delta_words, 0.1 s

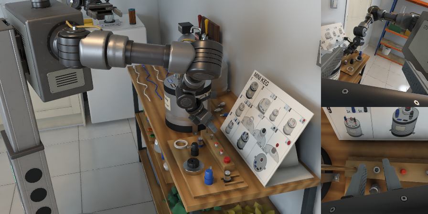R 168 737 1263, 50 82 26, 46 0 -89, 30. L -252 346 1615, 47 11 -87, -87 -7 -48, 110. Camera 833, -2 45 89, 100 5 0

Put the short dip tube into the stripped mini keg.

R down 3 near 1 tipaway 0 L near 1
